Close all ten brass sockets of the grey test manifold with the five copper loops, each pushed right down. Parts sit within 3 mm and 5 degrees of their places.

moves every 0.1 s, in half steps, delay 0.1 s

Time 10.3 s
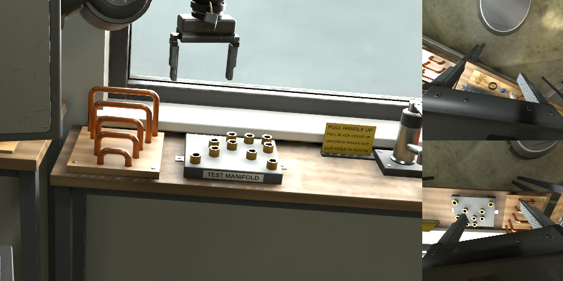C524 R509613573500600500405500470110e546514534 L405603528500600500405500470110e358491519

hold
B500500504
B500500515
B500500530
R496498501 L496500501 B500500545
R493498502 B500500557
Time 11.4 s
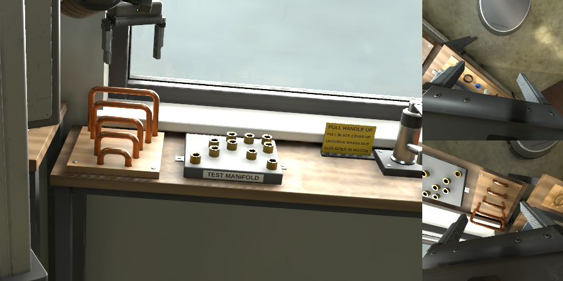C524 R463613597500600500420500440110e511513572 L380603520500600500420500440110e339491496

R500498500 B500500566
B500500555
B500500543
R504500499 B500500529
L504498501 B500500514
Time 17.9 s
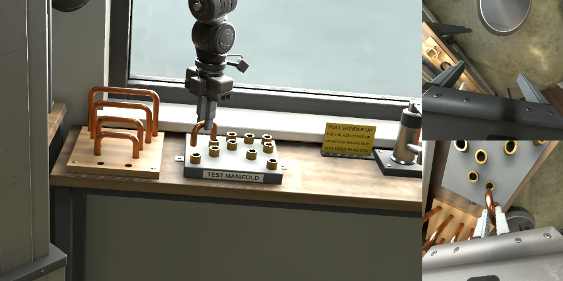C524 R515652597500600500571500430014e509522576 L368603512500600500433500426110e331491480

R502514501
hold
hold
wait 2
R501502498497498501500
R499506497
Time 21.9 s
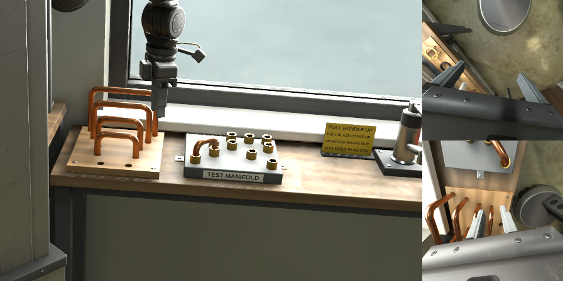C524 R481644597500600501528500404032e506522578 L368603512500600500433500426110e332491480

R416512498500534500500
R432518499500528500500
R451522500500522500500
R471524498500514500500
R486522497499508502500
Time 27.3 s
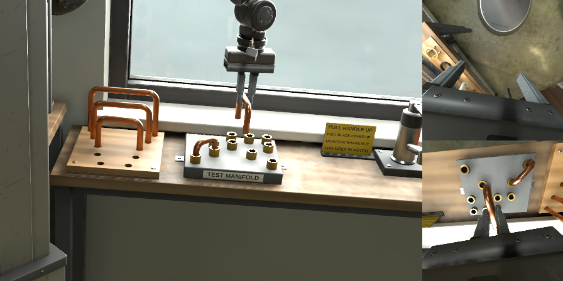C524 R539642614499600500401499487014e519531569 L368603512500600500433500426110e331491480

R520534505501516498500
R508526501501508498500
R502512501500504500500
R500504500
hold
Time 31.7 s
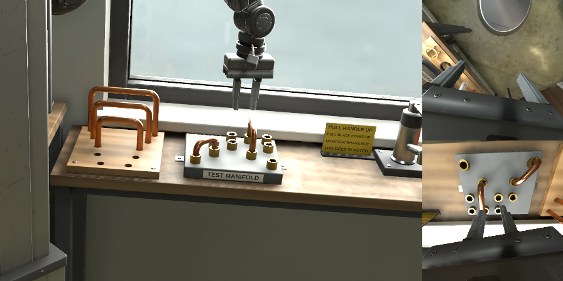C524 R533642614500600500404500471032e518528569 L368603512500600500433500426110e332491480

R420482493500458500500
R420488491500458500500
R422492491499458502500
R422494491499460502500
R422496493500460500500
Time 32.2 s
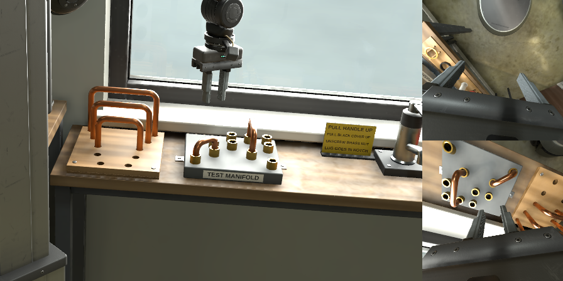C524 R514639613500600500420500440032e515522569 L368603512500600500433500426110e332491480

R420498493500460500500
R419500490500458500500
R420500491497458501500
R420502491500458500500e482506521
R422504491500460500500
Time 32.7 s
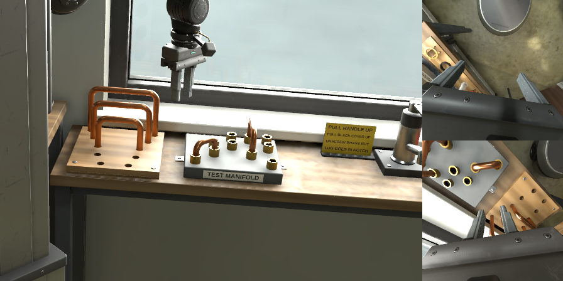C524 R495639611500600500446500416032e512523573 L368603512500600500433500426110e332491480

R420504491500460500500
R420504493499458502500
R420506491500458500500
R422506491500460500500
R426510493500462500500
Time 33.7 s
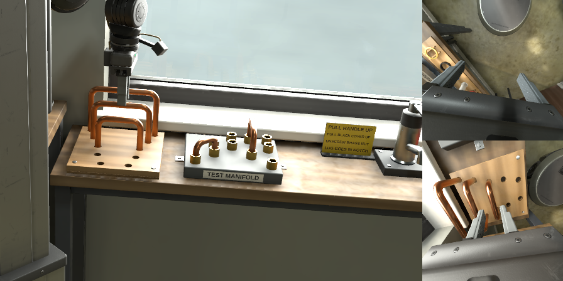C524 R464644608500600500501500400032e507540582 L368603512500600500433500426110e332491480

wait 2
R500500500500500500500
R500500500
hold
R500508500
R500526500
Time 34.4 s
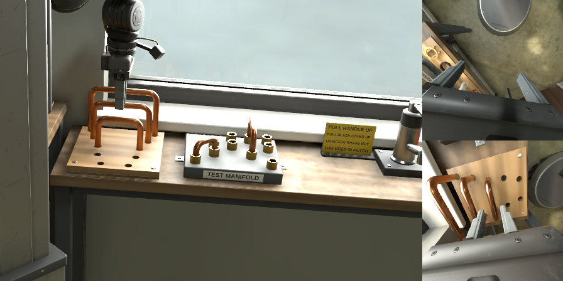C524 R463646608500600500502500400032e507543583 L368603512500600500433500426110e332491480

R500542500
R500550500
R500544500
R499532497
R498518499
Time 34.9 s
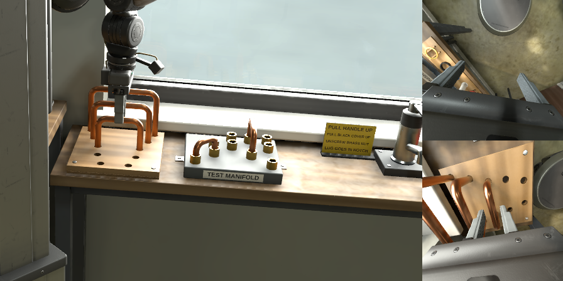C524 R463656608500600500502500400032e507552584 L368603512500600500433500426110e332491480

hold
R500502500
hold
R501500498500500500468
hold
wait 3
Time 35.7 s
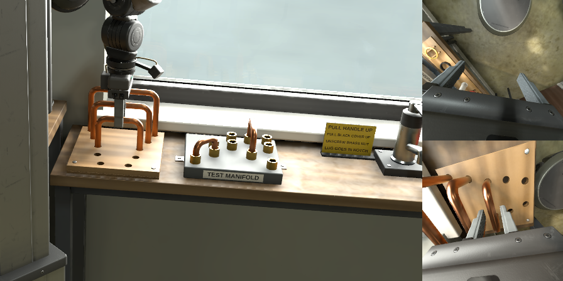C524 R463657608500600500502500400032e507552584 L368603512500600500433500426110e332491480

hold
hold
hold
hold
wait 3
R500482500
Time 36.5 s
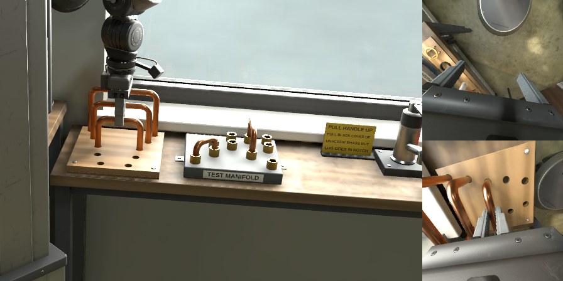C524 R463657608500600500502500400014e507552584 L368603512500600500433500426110e332491480

R500462500
R506436502
R513418500500498500500
R532404505500492500500
R552402508500486500500
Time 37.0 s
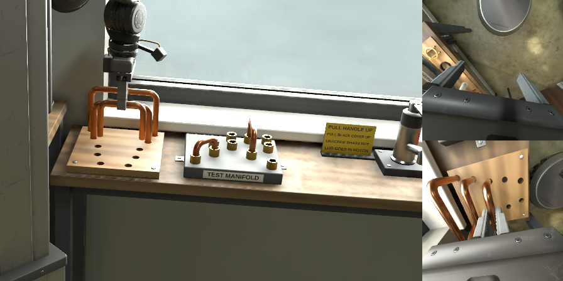C524 R466642608500600500504500400014e508536582 L367603512500600500433500426110e332491480

R576414512500484500500
R593428514500484500500
R604446518500484500500
R610458518500484500500
R616470520500484500500
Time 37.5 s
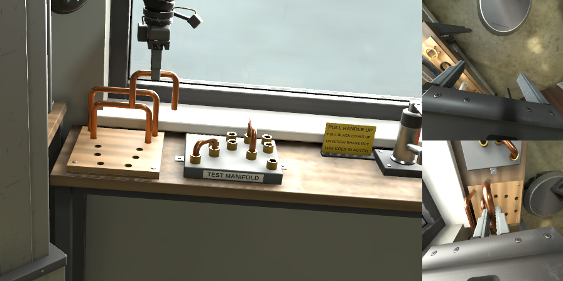C524 R488626612500600500518500402014e510514570 L368603512500600500433500426110e331491480

R618476521500486500500
R618484521501484498500
R619490519501484498500
R619500519501484498500
R619508519500484500500
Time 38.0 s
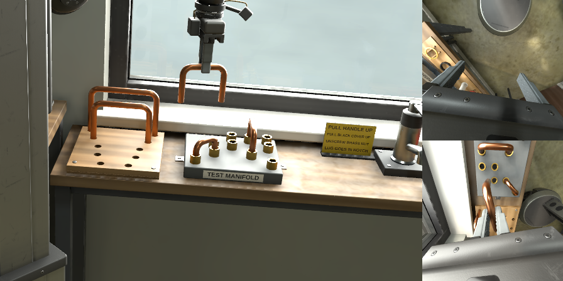C524 R516622617500600500530500405014e512512566 L368603512500600500433500426110e331491480

R614524520500484500500
R608540518501484498500
R590558515501486498500
R568568512501486498500
R540570508501488498500
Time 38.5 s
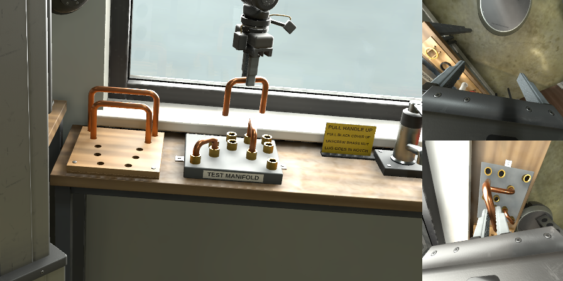C524 R540633620500600500543500410014e514525572 L368603512500600500433500426110e331491480

R520564503501492498500
R506546502501496498500
R500530500
R498514499500498500500
R499506497
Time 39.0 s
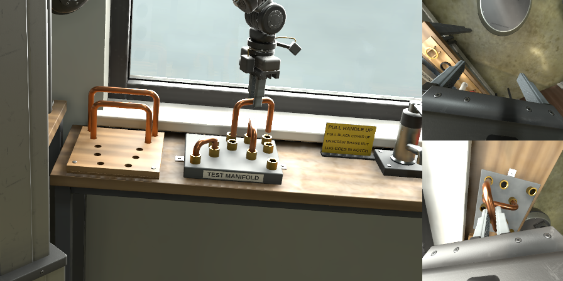C524 R543643621501600500547500411014e515534575 L368603512500600500433500426110e332491480

hold
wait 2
R498500499
R499504497
R501512498
R500516500
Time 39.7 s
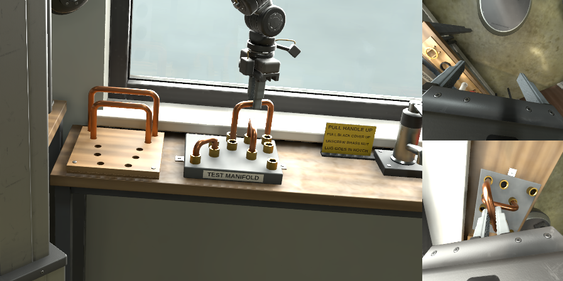C524 R543645621500600500547500412014e515535575 L368603512500600500433500426110e332491480

R500520500
R500522500
R499524497
R498522499
R500516500
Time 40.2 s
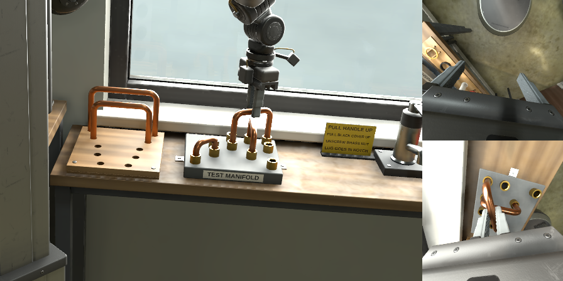C524 R543650621500600500547500412014e514540576 L368603512500600500433500426110e332491480

R500510500
hold
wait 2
R501502498500500500518
R501500498
hold
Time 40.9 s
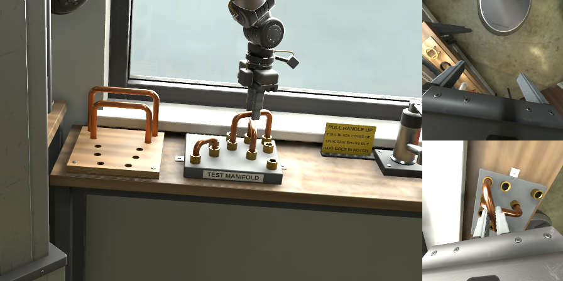C524 R543651621500600500547500412014e514540576 L367603512500600500433500426110e332491480

hold
R498498499
hold
hold
hold
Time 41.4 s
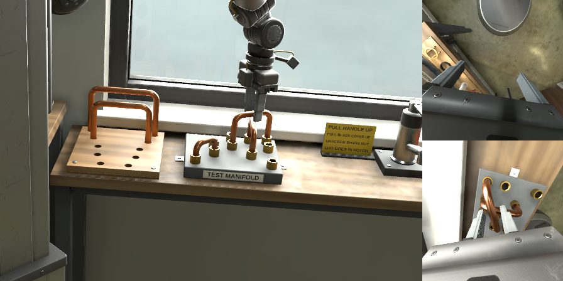C524 R543651621500600500547500412032e514540576 L368603512500600500433500426110e332491480

hold
hold
R500482500
R498462499
R485436499500506500500
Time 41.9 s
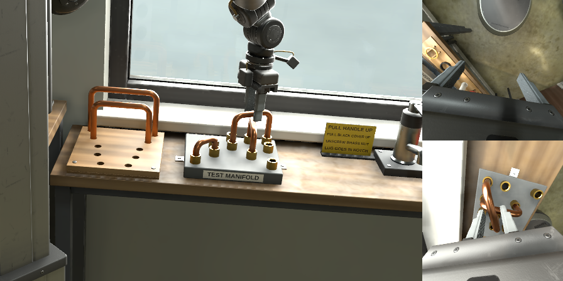C524 R543649621500600500547500412032e515538575 L368603512500600500433500426110e332491480

R465426498500510500500
R431430497500516500500
R401446497500518500500
R382470496500520500500
R375486498499518502500
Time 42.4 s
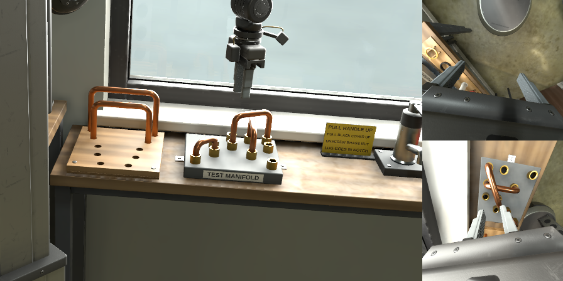C524 R528635620501600500537500407032e514523571 L368603512500600500433500426110e332491480

R374498497499518502500
R374500497499518502500
R374502495500520500500
R372500495500520500500
R372502495500520500500
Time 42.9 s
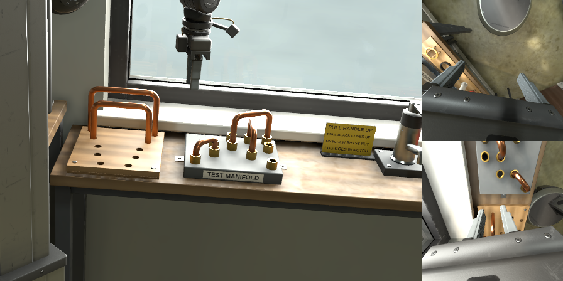C524 R498634620501600501522500402032e512524574 L368603512500600500433500426110e332491480

R374504495499518502500
R382508496499516502500
R393512496499516502500
R414518497498514499500
R435522498500512500500
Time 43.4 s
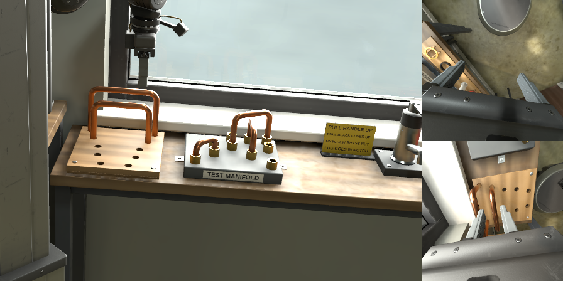C524 R470636619500600500507500400032e508540582 L368603512500600500433500426110e332491480

R460526498
R482524498500504500500
R494516498
hold
hold
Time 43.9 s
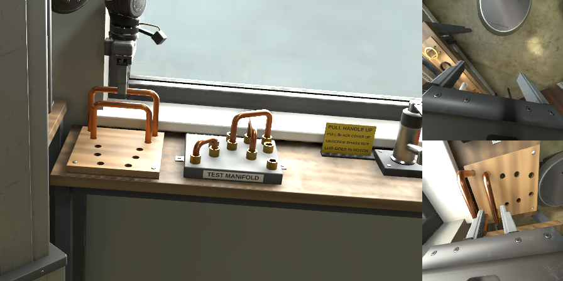C524 R463641619500600500502500400032e507550584 L368603512500600500433500426110e332491480

R500498500
hold
R500508500
R500524500
R500542500
R500550500
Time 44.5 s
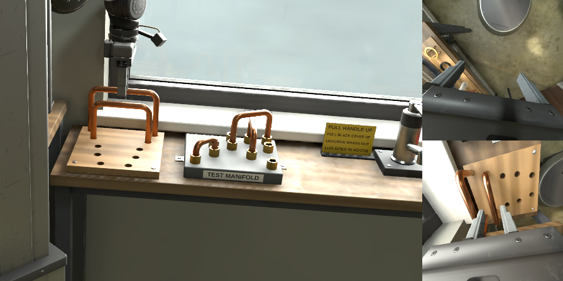C524 R463643619500600500502500400032e506553584 L368603512500600500433500426110e332491480

R500544500
R500532500
R498516499
R499506497
hold
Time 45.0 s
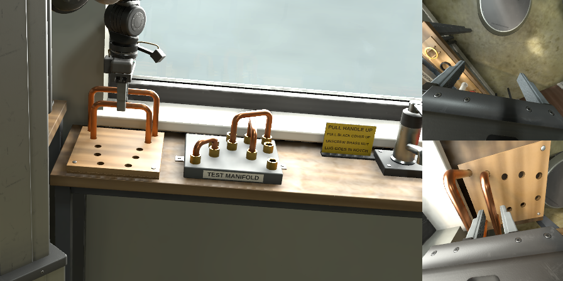C524 R463652619500600500502500400032e506558585 L368603512500600500433500426110e332491480

hold
R500500500500500500468
hold
hold
hold
hold
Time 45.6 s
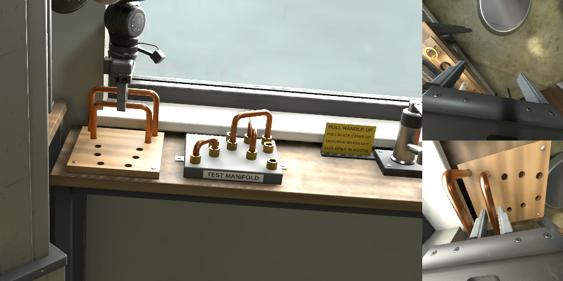C524 R463652619500600500502500400014e506558585 L368603512500600500433500426110e332491480

hold
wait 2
R500482500
R500464500
R506438500
R513422498
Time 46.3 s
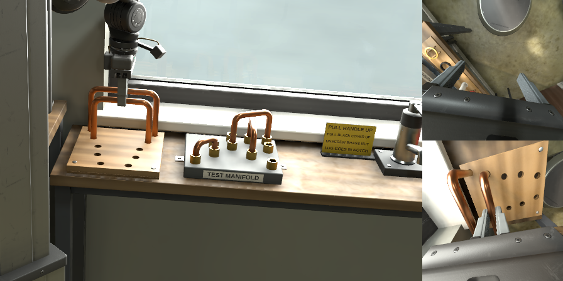C524 R463646619500600500502500400014e506553584 L368603512500600500433500426110e332491480

R535410498
R556410497
R580422495
R596438494
R606456494
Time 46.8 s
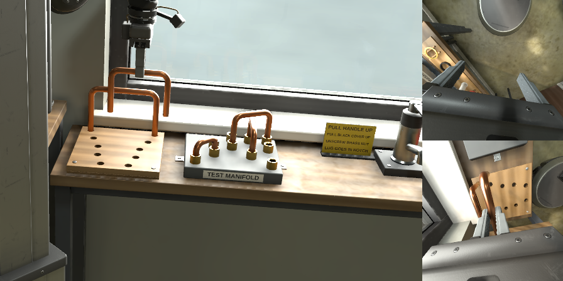C524 R477627618500600500502500400014e510526576 L367603512500600500433500426110e332491480

R613468494
R615474494
R614476496
R615474494
R613474494
